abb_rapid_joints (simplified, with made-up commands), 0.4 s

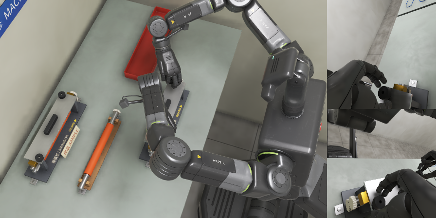R joints 128 29 -126 79 -24 82 77, 485 -131 120, 0 0 -100, -69 72 0, 35, tips 15 22 124, 24 72 125, 6 72 126, -10 40 66, -22 39 60. L joints 124 17 -112 87 125 -113 -163, 446 132 120, 0 0 -100, 69 -72 0, 35, tips 15 -22 124, 24 -72 125, 6 -72 126, -10 -40 66, -21 -39 60. Torso joints 180. Base. Camera 219 784 1456, 16 -49 -85, -95 -33 1
T_ROB_R: MoveAbsJ [128.1,28.8,-125.9,78.9,-23.5,81.6,77.4], v10, fine, tool0;
T_ROB_R: g_MoveTo 34.8;
T_ROB_R: Set_thumb [14.9,21.8,124.3];
T_ROB_R: Set_index [24.1,71.5,124.9];
T_ROB_R: Set_middle [6.0,71.7,125.6];
T_ROB_R: Set_ring [-10.0,40.0,65.8];
T_ROB_R: Set_little [-21.7,38.8,59.8];
T_ROB_L: MoveAbsJ [123.8,17.2,-112.4,87.0,124.8,-113.0,-162.9], v10, fine, tool0;
T_ROB_L: g_MoveTo 34.7;
T_ROB_L: Set_thumb [14.8,-22.3,123.8];
T_ROB_L: Set_index [24.2,-71.8,125.5];
T_ROB_L: Set_middle [6.1,-72.2,125.7];
T_ROB_L: Set_ring [-9.7,-40.1,65.8];
T_ROB_L: Set_little [-21.4,-38.9,59.6];
Set_torso [179.6];
Set_base [0.0,0.0,0.0];

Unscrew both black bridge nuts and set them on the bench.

T_ROB_R: MoveAbsJ [127.2,27.9,-125.3,77.8,-24.0,83.6,75.1], v20, fine, tool0;
T_ROB_R: g_MoveTo 23.8;
T_ROB_R: Set_thumb [14.9,28.0,124.3];
T_ROB_R: Set_index [24.1,66.1,125.0];
T_ROB_R: Set_middle [6.0,65.7,124.6];
T_ROB_R: Set_ring [-10.0,40.0,65.0];
T_ROB_R: Set_little [-21.5,38.9,59.8];
T_ROB_L: MoveAbsJ [123.5,17.5,-112.5,86.4,125.9,-112.6,-160.5], v10, fine, tool0;
T_ROB_L: g_MoveTo 24.3;
T_ROB_L: Set_thumb [14.8,-26.3,124.8];
T_ROB_L: Set_index [24.2,-65.8,125.5];
T_ROB_L: Set_middle [6.1,-66.2,125.7];
T_ROB_L: Set_ring [-9.8,-40.2,65.9];
T_ROB_L: Set_little [-20.9,-39.1,58.9];
Set_base [0.0,0.1,0.0];
